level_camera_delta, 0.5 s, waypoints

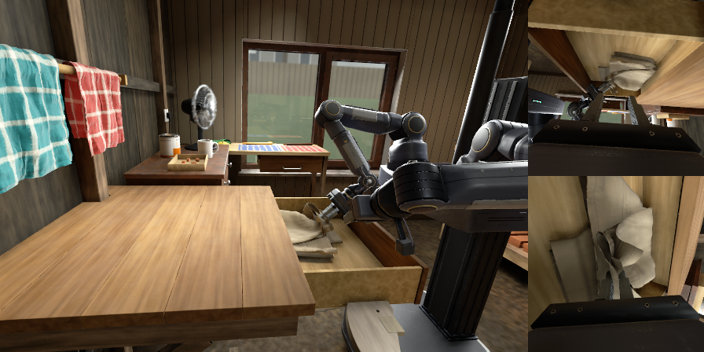R 243 428 879, -73 68 -6, -68 -73 -6, 10. L 245 270 559, -7 64 76, -100 -1 -9, 45. Base. Camera 1156, 1 28 96, 100 -4 0

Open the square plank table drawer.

R491490502501500487544 B500500500
